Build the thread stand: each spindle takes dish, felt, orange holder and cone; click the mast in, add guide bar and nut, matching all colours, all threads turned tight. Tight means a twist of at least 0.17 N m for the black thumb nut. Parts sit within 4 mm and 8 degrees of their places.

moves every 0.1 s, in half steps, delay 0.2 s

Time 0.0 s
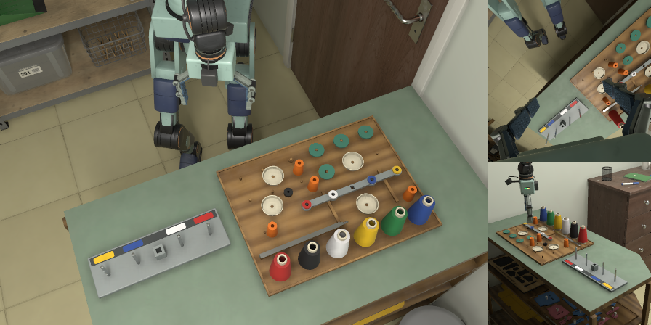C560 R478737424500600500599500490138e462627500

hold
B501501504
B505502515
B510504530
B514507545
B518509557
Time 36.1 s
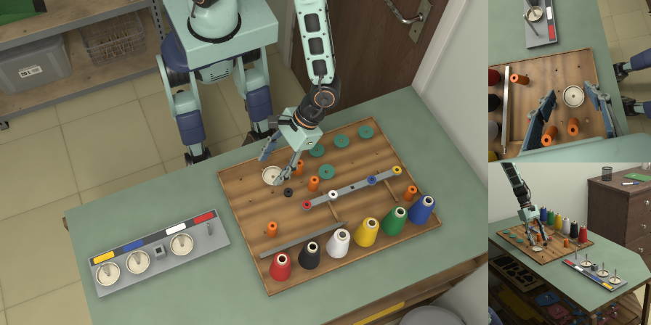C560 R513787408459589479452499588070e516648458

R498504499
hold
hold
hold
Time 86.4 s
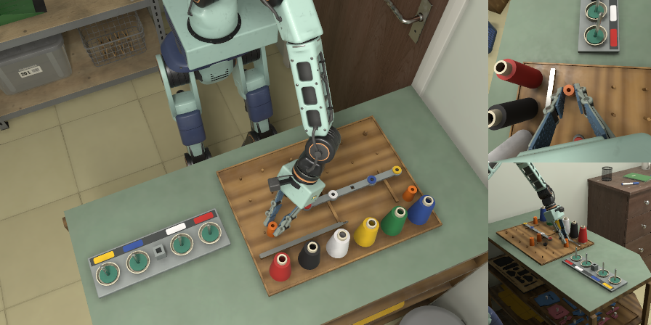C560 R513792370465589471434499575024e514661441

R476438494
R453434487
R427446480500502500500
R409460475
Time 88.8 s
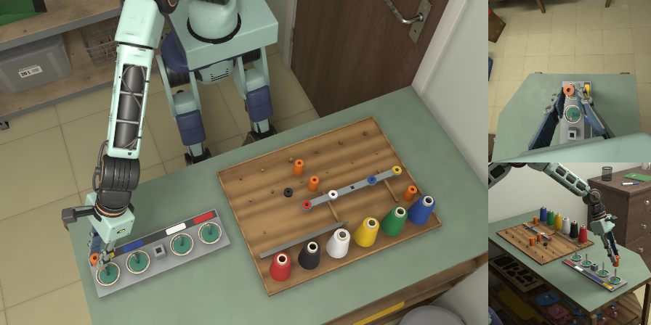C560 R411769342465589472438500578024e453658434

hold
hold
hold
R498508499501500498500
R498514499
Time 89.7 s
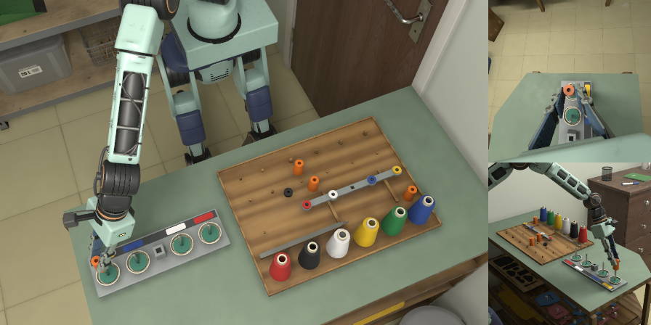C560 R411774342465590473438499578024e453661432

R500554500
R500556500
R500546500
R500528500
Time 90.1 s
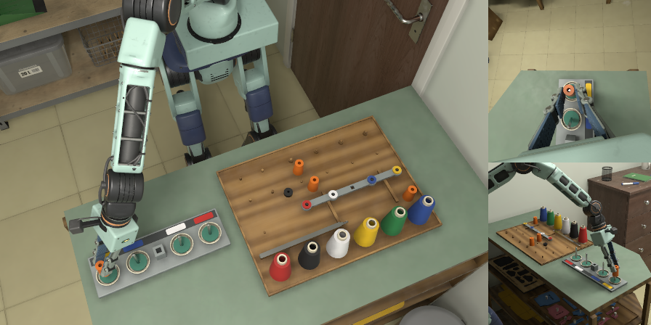C560 R411783342465590473438499578024e453665429

R500512500
hold
R500500500
hold
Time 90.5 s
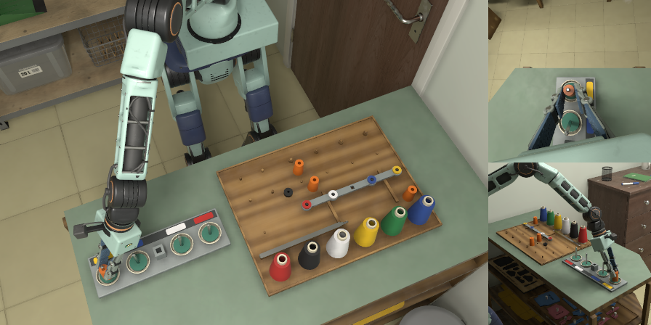C560 R411789342465590473438500578024e453669426

R500500500500500500516
hold
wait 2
R500496500
R500474500
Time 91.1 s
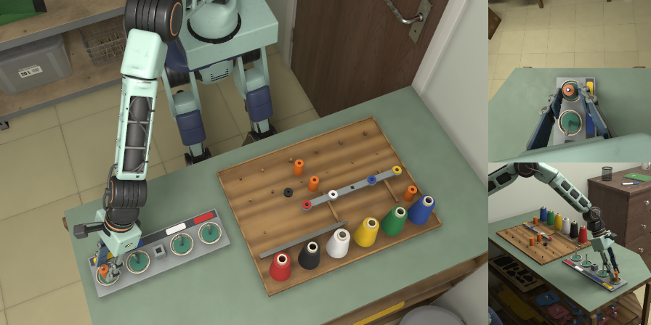C560 R411789342465590473438500578037e453669426

R505450503
R523430512
R546428524
R571440532
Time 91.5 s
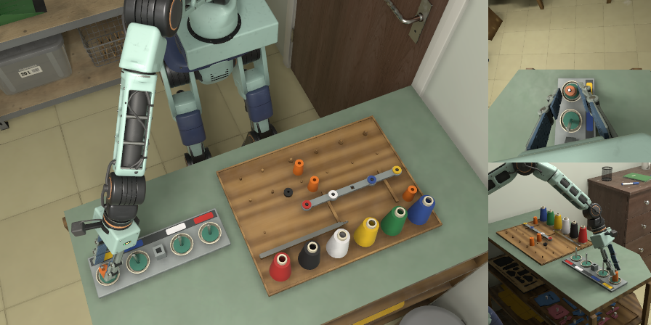C560 R412783342465589472438500578040e454666428

R587464541e562448532
R595486542
R599500544
R598506546
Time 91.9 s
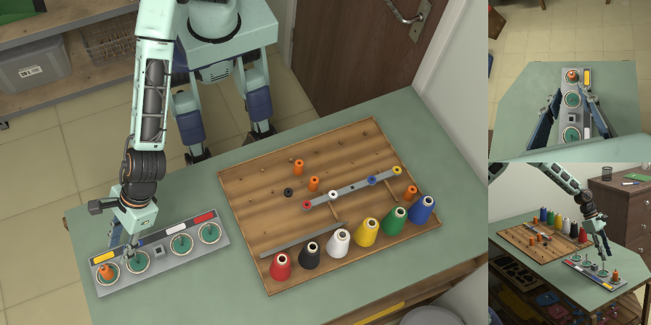C560 R423771347465589472437500578040e463653436

R598508546
R599510544
R597510543
R598510546
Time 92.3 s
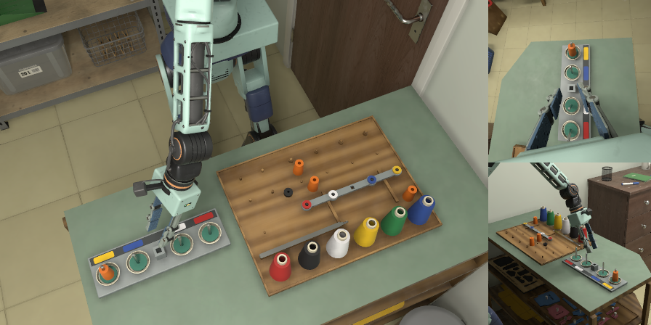C560 R447771358465589472437500578040e477647441

R600510547
R600510547
R596508545
R599508544
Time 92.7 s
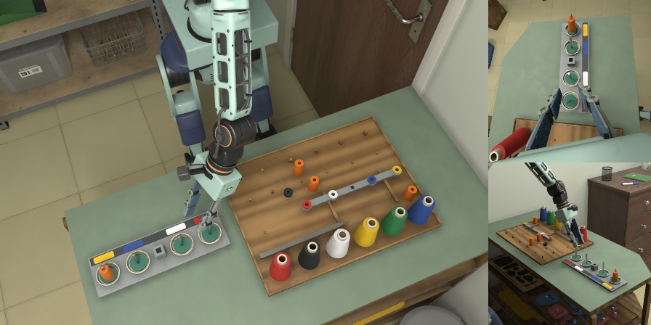C560 R466773367465589472437500578040e489645446

R599510544
R599510544
R598510546
R598508546
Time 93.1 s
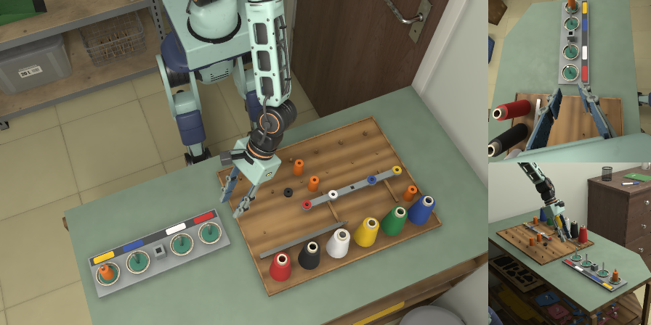C560 R490775378465589472437500578040e500644451

R598508546
R598508546
R599510544
R599510544e551518519
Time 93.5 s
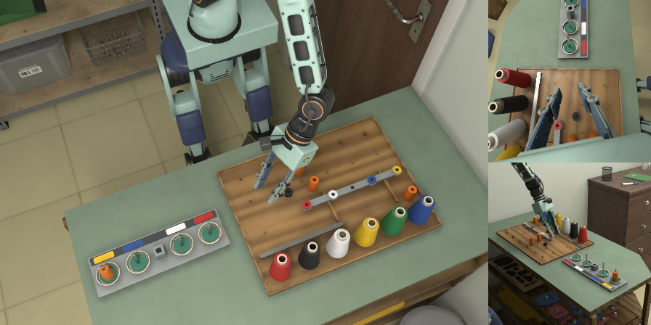C560 R508776387464589472438499578040e509645456

R597510543e550520521
R585512540500500500500e540520514
R565514531
R538518518
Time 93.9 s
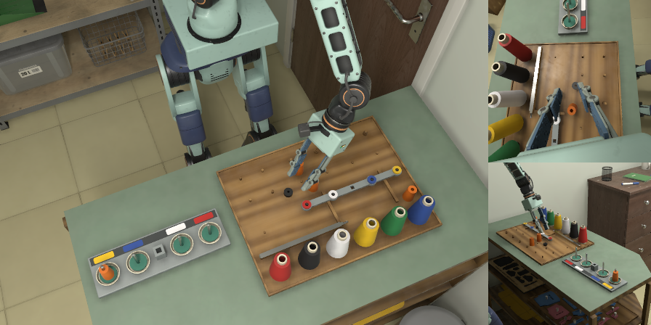C560 R532779398464589472438499578040e520649460

R515520506
hold
R500504500
hold
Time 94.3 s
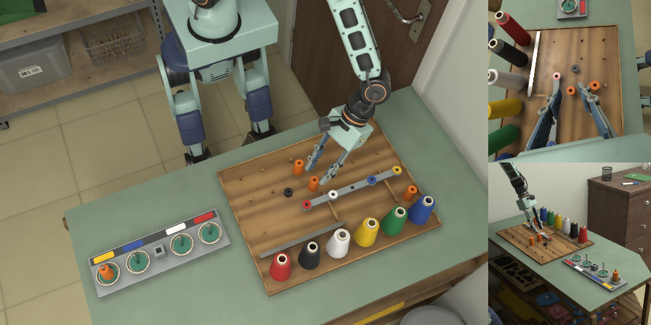C560 R542782402464589472438499578040e525653461

hold
hold
R498522499
R498542499
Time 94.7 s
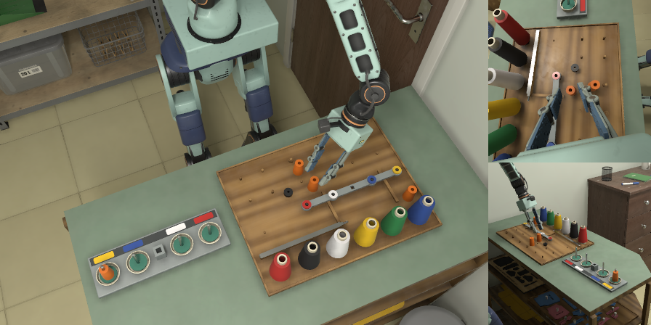C560 R542783402464589472438499578040e525653460

R500544500
R502532501
R500518500500500500500
hold
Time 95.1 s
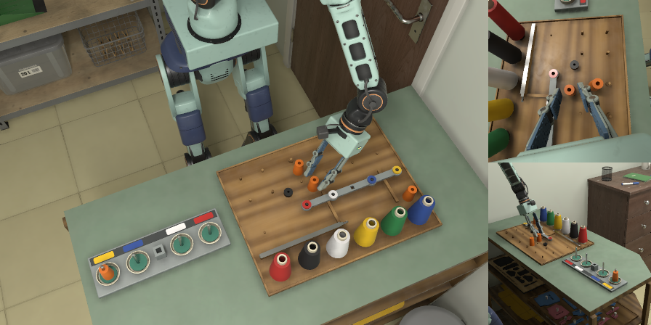C560 R542790402464589472438499578040e528657459

hold
hold
R500500500500500500479
R500500500
hold
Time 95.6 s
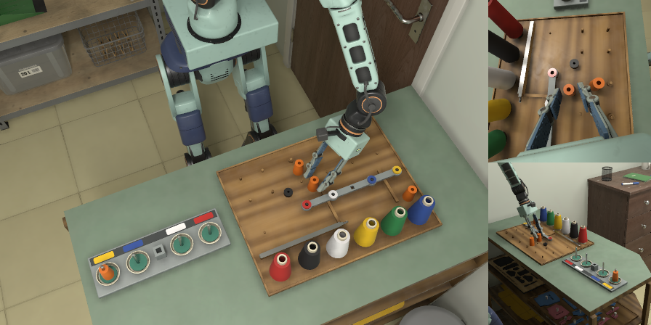C560 R542792402464589472438499578040e529658458

hold
hold
hold
R500486500
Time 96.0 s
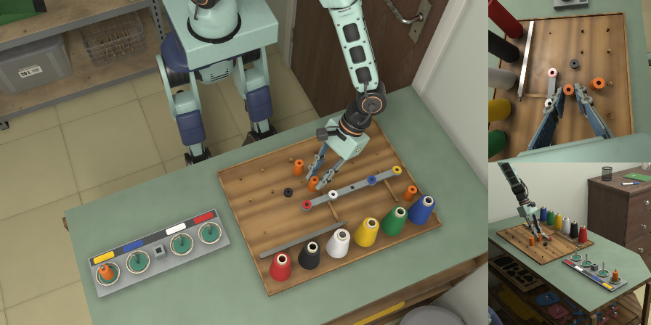C560 R542792402464589472438499578024e529658458

R498460499
R483440494
R460432482
R435440469
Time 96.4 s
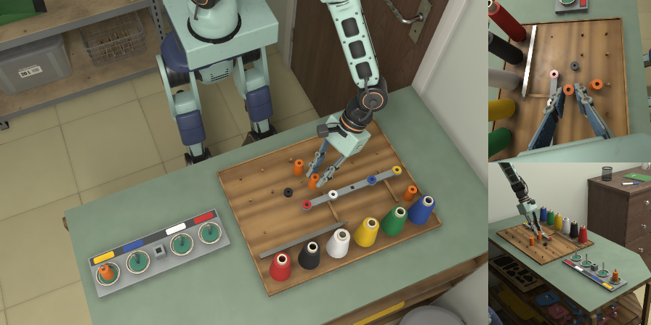C560 R541786402464589472438499578024e528656459

R416456461
R406472456
R400484453
R400488453
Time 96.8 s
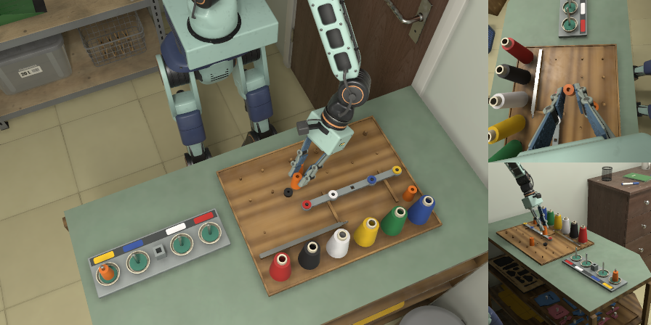C560 R526775395464589472438499578024e516647460

R400488453
R400490453
R400490453
R400488453
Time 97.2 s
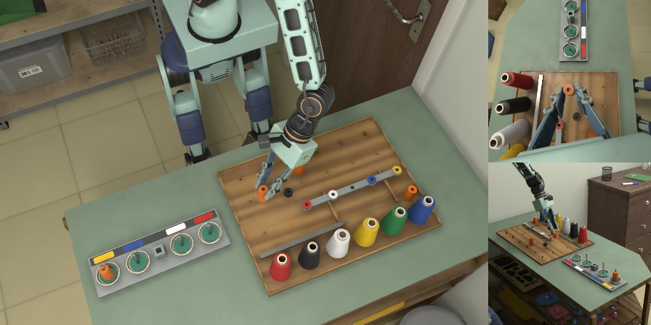C560 R504772385464589473438499578024e506643457

R400488453
R400488453
R400490453
R400490453
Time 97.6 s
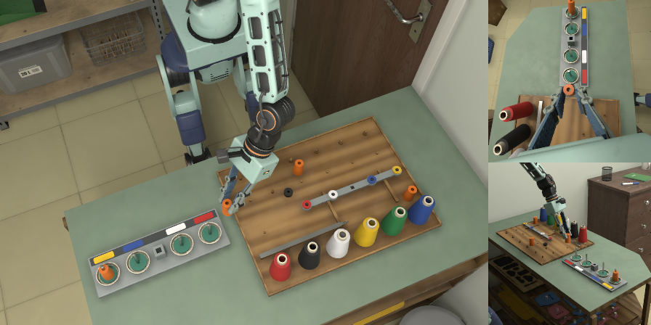C560 R483770375464589473438499578024e496642452

R400488453
R402488454
R400488453
R400490453
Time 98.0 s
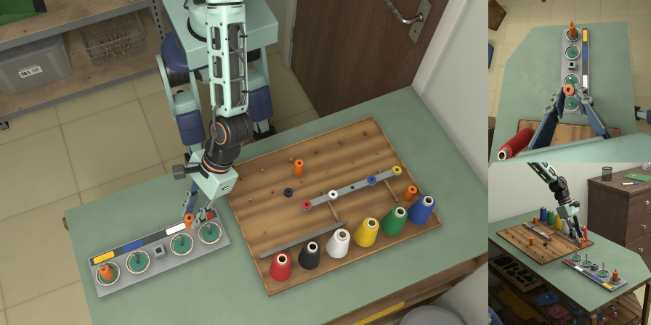C560 R461767364464589473438499578024e485643447

R402492454
R408498457
R418508462
R442518472
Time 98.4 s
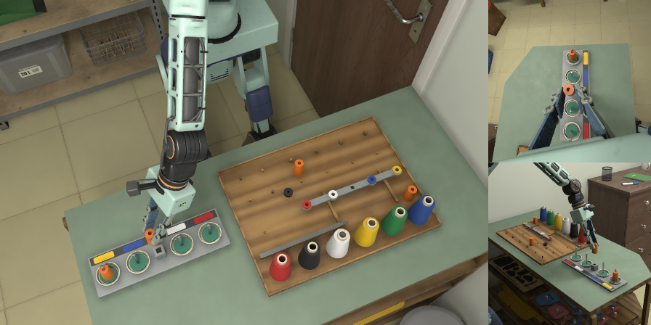C560 R440766354464590473438499578024e473647442

R472522485
R491518495
hold
hold
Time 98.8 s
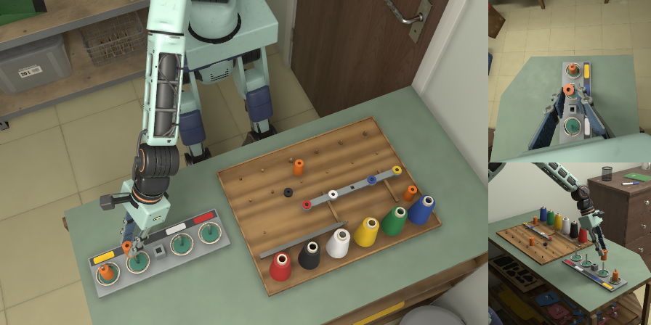C560 R429770349465589473438499578024e466652437

hold
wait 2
R500508500
R500516500
R500520500
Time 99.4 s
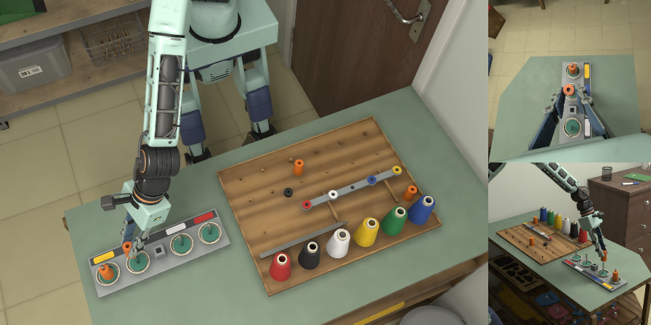C560 R429770349464589473438499578024e466652436

R500522500
R500530500
R500542500
R500552500
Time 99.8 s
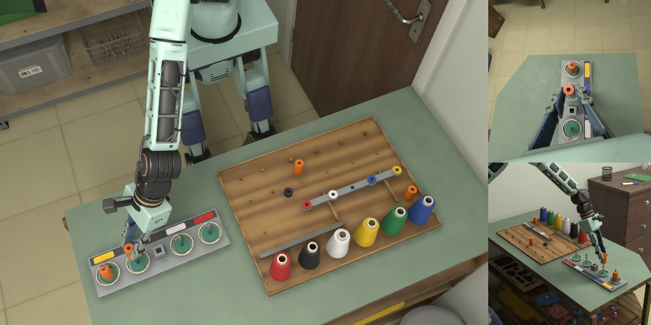C560 R429774349464589473438499578024e466654435

R500556500
R500546500
R500528500
R502512501
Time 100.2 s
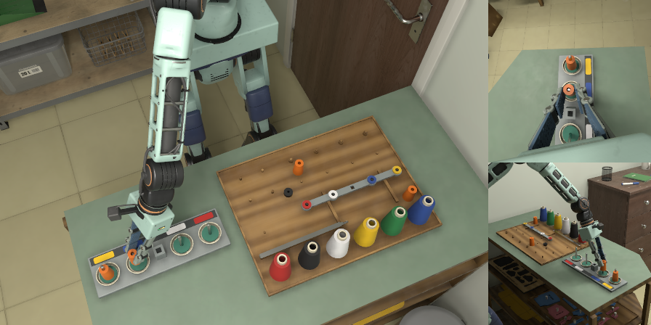C560 R429785349464589473438499578024e467660430

hold
R500502500
hold
R500500500500500500516
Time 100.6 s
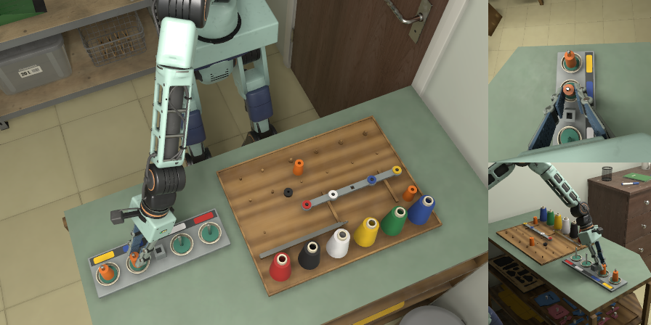C560 R429789350464589473438499578024e468662428

hold
hold
hold
R500496500
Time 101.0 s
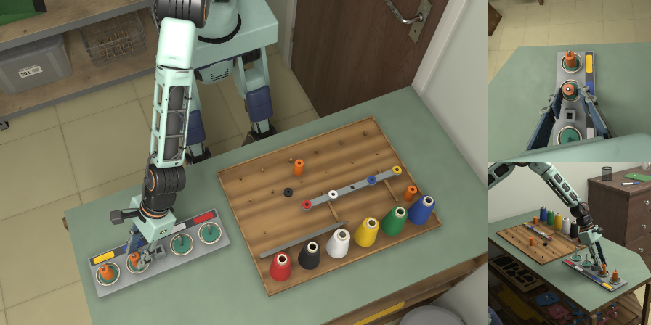C560 R429789349464589473438499578040e468662428

R502474501
R504448505e506468523
R522430514e516452538
R544426527e525444547
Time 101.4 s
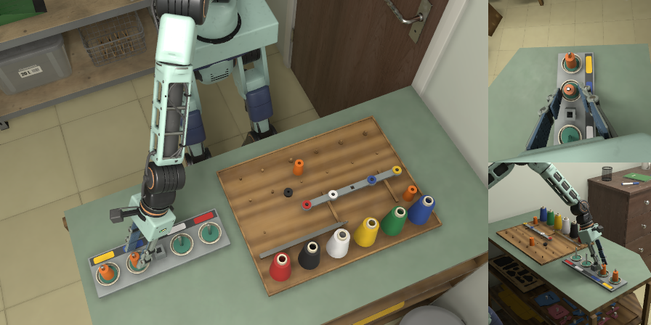C560 R429785350464589473438499578040e468661429

R567442544500502500500e540446550
R583466552500504500500
R590490556
R594502558502502501500
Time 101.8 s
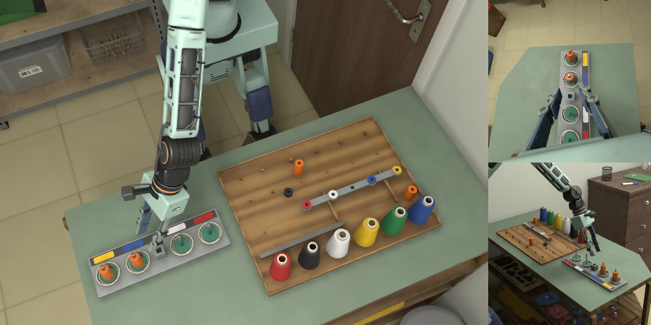C560 R440771357464589472438500579040e474650439

R593508559502504501500
R593512559
R593512559
R591512559503502499500
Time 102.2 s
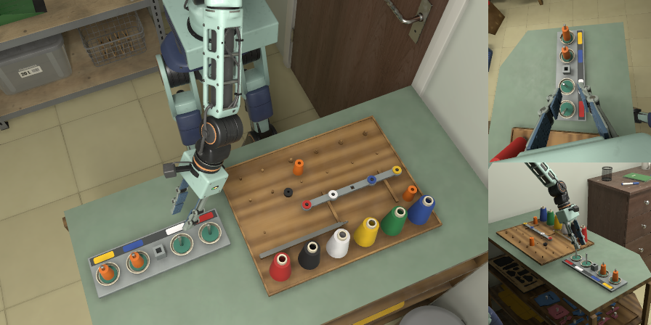C560 R461771369463589473440500580040e486644447

R593510559501504498500
R591510559
R591512559502502501500
R594512558502504501500
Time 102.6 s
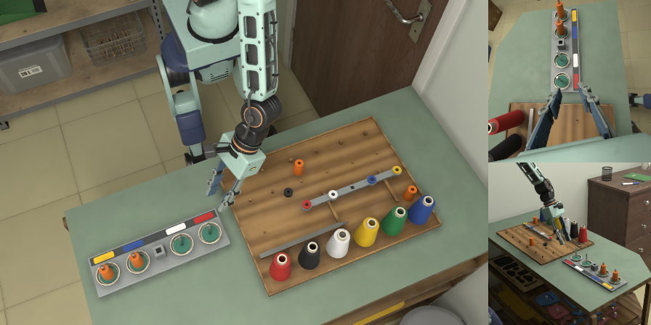C560 R481773382463589473441500581040e498642453

R591512559
R593510559
R591510559501502498500
R594510558501504498500
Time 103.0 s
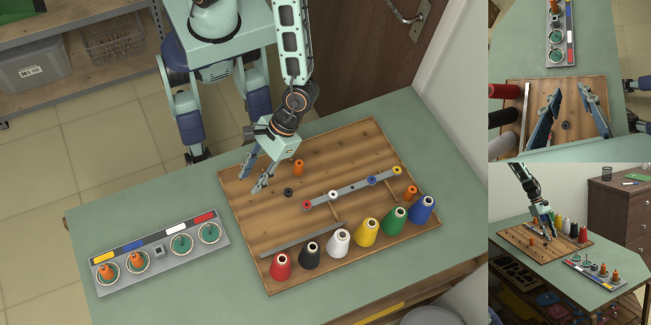C560 R501776395462589474443499582040e507642460

R591512559
R590512558502502501500
R580512550
R565516540501502498500e536516517
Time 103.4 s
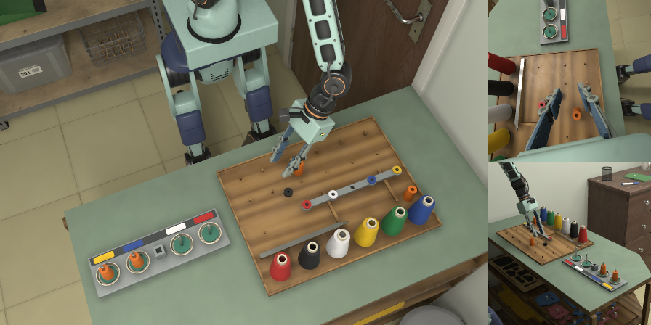C560 R521778408462589475445500583040e516643465

R536520521501502498500
R514520507
R502512501
hold
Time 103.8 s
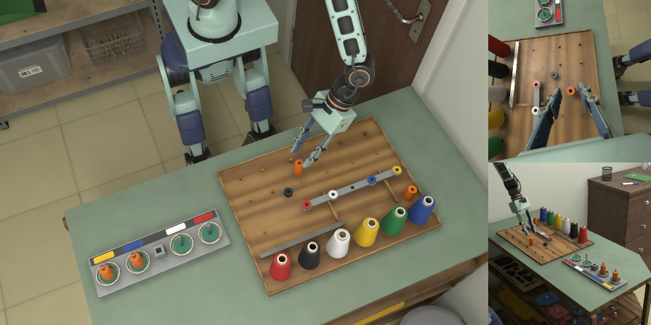C560 R532782415461589476446499584040e524647468

R498500499
hold
hold
hold
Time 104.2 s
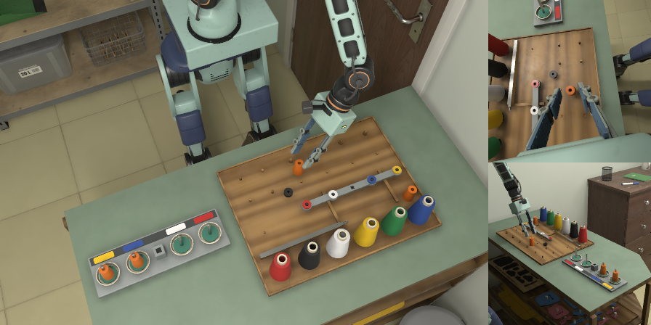C560 R532783415461589476446499584040e524648468

R500522500
R500542500
R501544498
R500532500
R499518502
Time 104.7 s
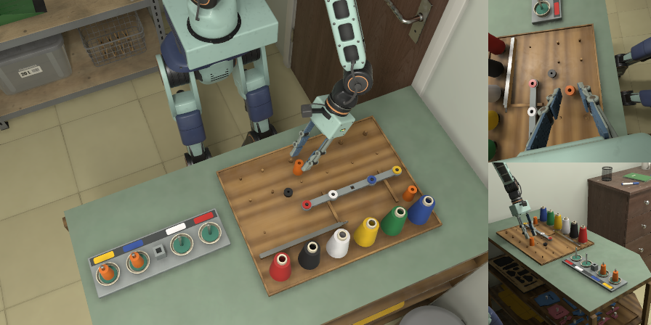C560 R532787415461589476446499584040e527651466

R502506501
hold
hold
R500500500500500500479
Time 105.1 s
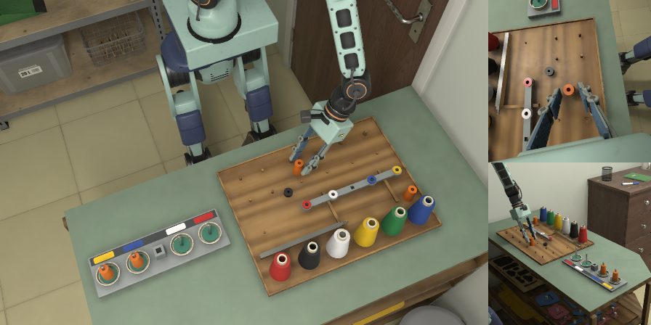C560 R532792415461589476446499584040e529653465

hold
hold
hold
hold
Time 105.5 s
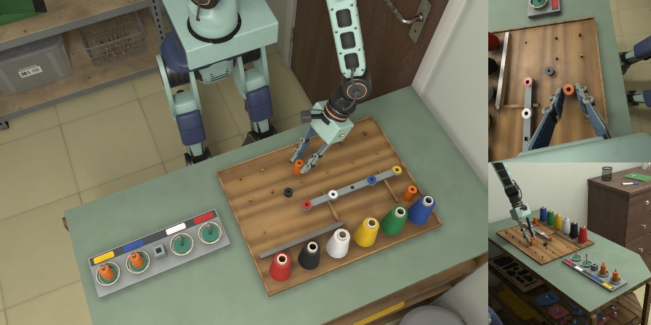C560 R532792415461589476446499584025e529653465

hold
R500496500
R498480499
R495462497
R475460483
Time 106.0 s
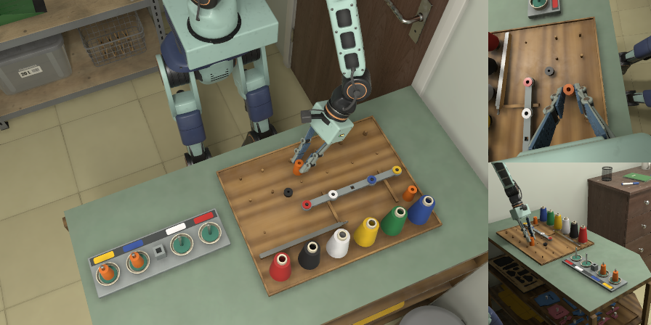C560 R532792414461589476446499584024e529653465

R452466466
R433472452
R421474443
R415476442
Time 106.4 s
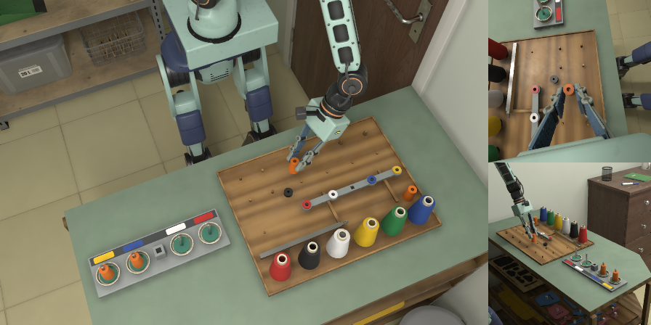C560 R527784411461589476446499584024e523648465

R416476441
R418478442
R416478441
R416478441
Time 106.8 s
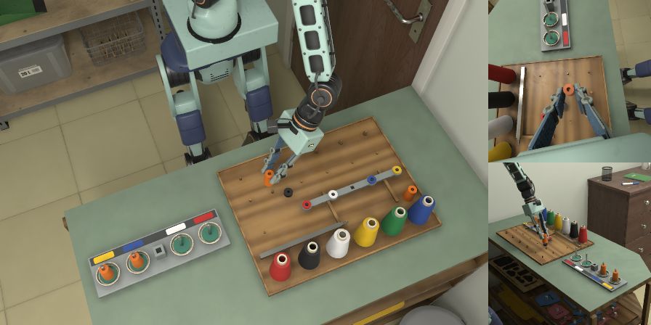C560 R509778398462589476446499584024e513644460

R418476442
R419476440
R418476442
R416476441
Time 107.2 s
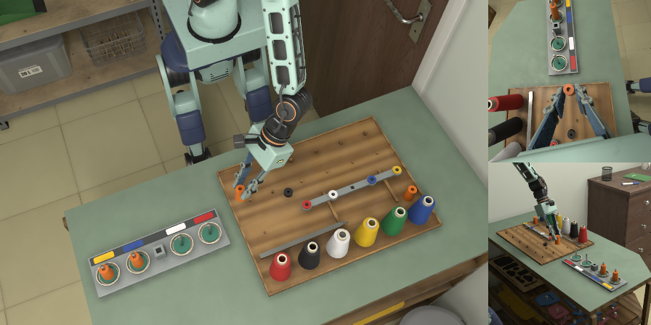C560 R491774386462589477446499584024e503642455

R416476441
R416480441
R418484442
R427494449497502501500
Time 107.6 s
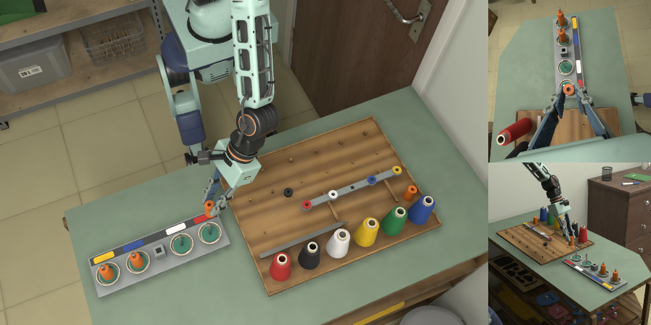C560 R473769373462589477446499584024e493643450

R444508460
R470516475
R488518492
R498510499
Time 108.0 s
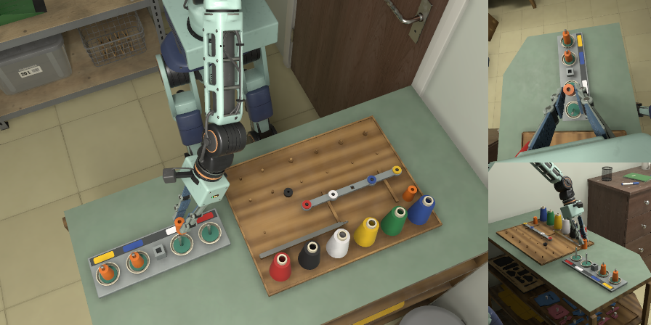C560 R457767362461589477447499585024e485646444

hold
hold
hold
hold
R500508500501500498500
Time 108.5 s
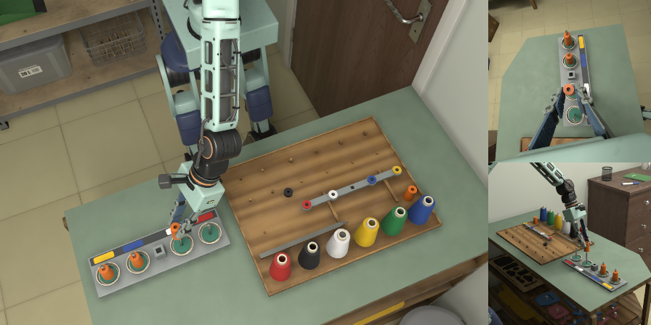C560 R456770361461589476447499585024e485647442

R500516500
R500520500
R500522500
R500532500
R500542500
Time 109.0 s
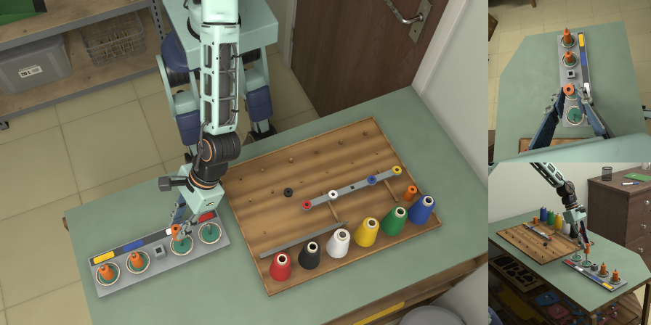C560 R456773361462589476447500585024e485649441

R501552498
R500556500
R500544500
R502528501
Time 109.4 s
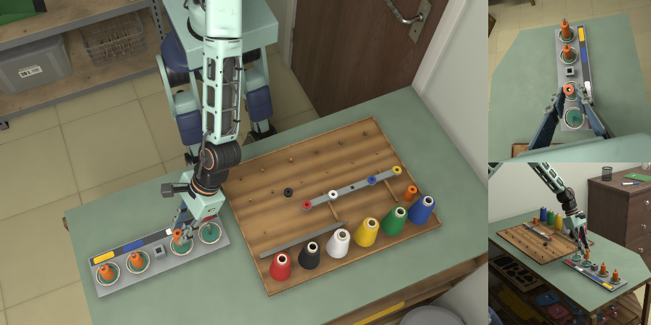C560 R456782361462589477447499585024e487654436

R500514500
hold
hold
R500500500500500500516
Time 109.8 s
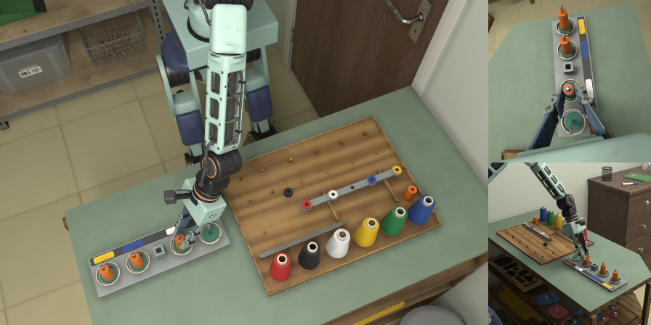C560 R456788361462589476447499585024e489658433

hold
hold
hold
R500496500
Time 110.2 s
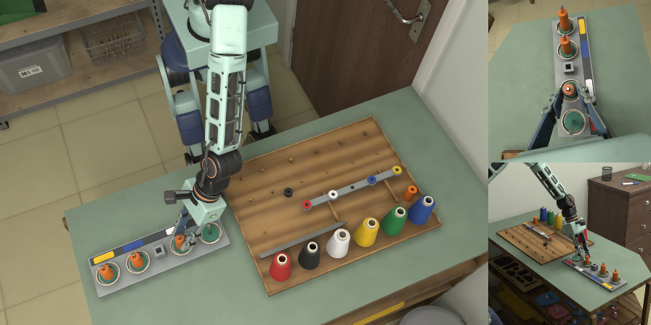C560 R456789361462589476447499585038e489658433

R504474502e500484513
R510452503500498500500e498470526
R537440508501494498500e504462536
R566446516503492499500e515462541
